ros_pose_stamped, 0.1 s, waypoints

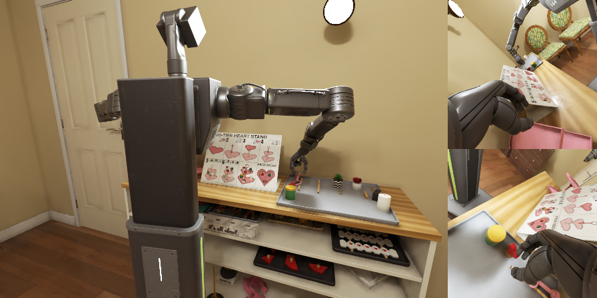R 371 -459 117, -1 -26 -97, 20 95 -26, 22, tips 13 22 104, 20 57 105, 5 57 105, -8 34 55, -18 32 50. L 502 198 273, 0 -17 -99, 10 98 -17, 20, tips 13 -23 104, 20 -55 105, 6 -55 105, -8 -33 55, -18 -33 50. Base. Camera -692 -310 463, 96 20 -22, 20 -98 -2
right_pose: {position: {x: 0.3709, y: -0.4591, z: 0.1165}, orientation: {x: 0.099, y: 0.986, z: -0.131, w: 0.006}}
right_gripper: {position: 0.0220}
right_thumb: {thumb_x: 0.0127, thumb_y: 0.0222, thumb_z: 0.1043}
right_index: {index_x: 0.0203, index_y: 0.0566, index_z: 0.1048}
right_middle: {middle_x: 0.0051, middle_y: 0.0570, middle_z: 0.1048}
right_ring: {ring_x: -0.0084, ring_y: 0.0337, ring_z: 0.0554}
right_little: {little_x: -0.0176, little_y: 0.0323, little_z: 0.0496}
left_pose: {position: {x: 0.5023, y: 0.1982, z: 0.2727}, orientation: {x: 0.048, y: 0.995, z: -0.083, w: 0.005}}
left_gripper: {position: 0.0198}
left_thumb: {thumb_x: 0.0126, thumb_y: -0.0230, thumb_z: 0.1044}
left_index: {index_x: 0.0199, index_y: -0.0554, index_z: 0.1052}
left_middle: {middle_x: 0.0055, middle_y: -0.0554, middle_z: 0.1047}
left_ring: {ring_x: -0.0080, ring_y: -0.0334, ring_z: 0.0551}
left_little: {little_x: -0.0181, little_y: -0.0327, little_z: 0.0500}
base: {forward: 0.0000, left: 0.0000, turn_left: 0.000}

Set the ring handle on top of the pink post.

right_pose: {position: {x: 0.3707, y: -0.4572, z: 0.1176}, orientation: {x: 0.100, y: 0.986, z: -0.132, w: 0.006}}
right_thumb: {thumb_x: 0.0128, thumb_y: 0.0222, thumb_z: 0.1043}
right_index: {index_x: 0.0203, index_y: 0.0557, index_z: 0.1048}
right_middle: {middle_x: 0.0051, middle_y: 0.0571, middle_z: 0.1048}
right_ring: {ring_x: -0.0085, ring_y: 0.0338, ring_z: 0.0551}
right_little: {little_x: -0.0180, little_y: 0.0324, little_z: 0.0490}
left_pose: {position: {x: 0.5022, y: 0.1993, z: 0.2726}, orientation: {x: 0.048, y: 0.995, z: -0.085, w: 0.006}}
left_gripper: {position: 0.0201}
left_thumb: {thumb_x: 0.0126, thumb_y: -0.0225, thumb_z: 0.1039}
left_index: {index_x: 0.0197, index_y: -0.0560, index_z: 0.1052}
left_little: {little_x: -0.0177, little_y: -0.0326, little_z: 0.0497}
base: {forward: -0.0011, left: -0.0094, turn_left: 0.005}
